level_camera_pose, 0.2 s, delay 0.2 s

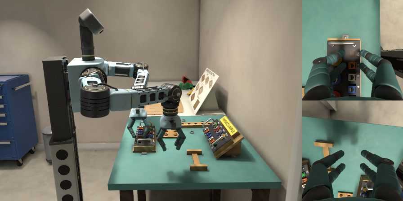R 67 450 964, 0 100 0, -100 0 -8, 38, tips 18 -27 131, 19 27 131, -19 26 131, -19 -26 131. L -73 496 1191, -1 91 -42, -100 0 2, 33, tips 19 24 131, 19 -25 131, -19 -24 131, -19 24 131. Base. Camera 561, -1 26 97, 100 3 0
R517612491500600500400500492038t500500500i500500500m500500500r500500500 L482624548499591458400500502033t500500500i500500500m500500500r500500500 B500500500

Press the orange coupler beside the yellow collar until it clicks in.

Ri500501500 L482622548r500501500
